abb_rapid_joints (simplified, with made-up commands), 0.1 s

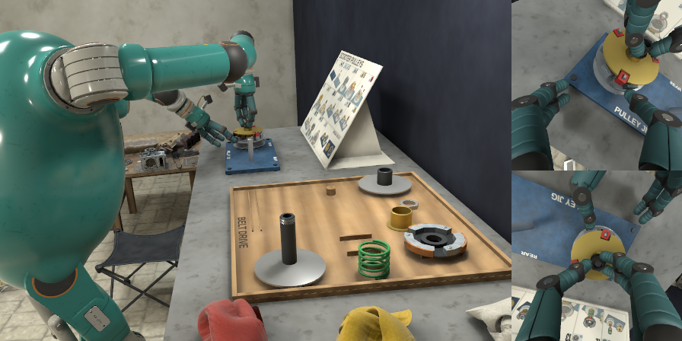R joints 97 21 -64 52 -99 94 155, 579 -10 94, 0 0 -100, 27 96 0, 11, tips 0 -15 146, 12 12 147, -12 15 146. L joints 76 49 -76 115 -149 63 2, 529 45 38, 64 -28 -71, -15 -96 24, 80, tips 0 50 146, 12 -48 147, -12 -48 147. Torso joints 469. Base. Camera -317 -1100 441, 60 72 -34, 75 -66 -7
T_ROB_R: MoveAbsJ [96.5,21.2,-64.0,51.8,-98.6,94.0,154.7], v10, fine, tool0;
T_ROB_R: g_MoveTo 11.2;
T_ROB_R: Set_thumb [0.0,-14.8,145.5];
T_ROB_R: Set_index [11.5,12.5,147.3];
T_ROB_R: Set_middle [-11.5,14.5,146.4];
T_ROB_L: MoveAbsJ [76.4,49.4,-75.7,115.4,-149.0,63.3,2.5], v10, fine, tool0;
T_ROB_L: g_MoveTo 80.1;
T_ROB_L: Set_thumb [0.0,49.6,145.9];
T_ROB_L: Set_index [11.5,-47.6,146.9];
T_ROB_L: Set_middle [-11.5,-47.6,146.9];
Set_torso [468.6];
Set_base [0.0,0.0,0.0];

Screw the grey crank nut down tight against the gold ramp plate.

T_ROB_R: MoveAbsJ [97.1,20.7,-64.8,50.6,-98.4,94.0,143.6], v50, fine, tool0;
T_ROB_R: g_MoveTo 15.0;
T_ROB_R: Set_thumb [0.0,-17.3,145.5];
T_ROB_R: Set_index [11.5,15.0,147.3];
T_ROB_R: Set_middle [-11.5,17.0,146.3];
T_ROB_L: MoveAbsJ [76.6,49.1,-75.8,114.7,-148.9,63.8,2.5], v30, fine, tool0;
T_ROB_L: g_MoveTo 76.6;
T_ROB_L: Set_thumb [0.0,45.6,145.5];
T_ROB_L: Set_index [11.5,-47.8,146.9];
T_ROB_L: Set_middle [-11.5,-47.8,146.9];
Set_base [0.0,-0.2,0.0];
